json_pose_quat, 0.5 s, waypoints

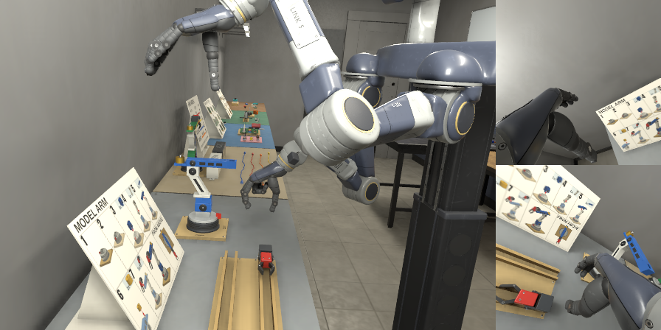R 371 -131 974, 4 3 -100, 95 -30 3, 55, tips 15 11 125, 24 82 125, 6 82 126, -10 40 66, -21 39 60. L 577 193 1345, 20 0 -98, -98 0 -20, 96, tips 15 12 123, 21 -106 124, 4 -106 125, -13 -107 122, -28 -104 102. Base. Camera 537 949 1378, -11 -96 -25, -99 10 5
{"right": {"position": [0.371, -0.131, 0.974], "rotation": [0.000, -0.807, -0.591, -0.023], "gripper": 0.055, "thumb": [0.015, 0.011, 0.125], "index": [0.024, 0.082, 0.125], "middle": [0.006, 0.082, 0.126], "ring": [-0.010, 0.040, 0.066], "little": [-0.021, 0.039, 0.060]}, "left": {"position": [0.577, 0.193, 1.345], "rotation": [0.073, -0.704, 0.703, -0.072], "gripper": 0.096, "thumb": [0.015, 0.012, 0.123], "index": [0.021, -0.106, 0.124], "middle": [0.004, -0.106, 0.125], "ring": [-0.013, -0.107, 0.122], "little": [-0.028, -0.104, 0.102]}, "base": [0.000, 0.000, 0.000]}

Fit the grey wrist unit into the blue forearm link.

{"right": {"position": [0.351, -0.104, 0.877], "rotation": [0.001, -0.745, -0.667, 0.000], "thumb": [0.015, 0.012, 0.125]}}
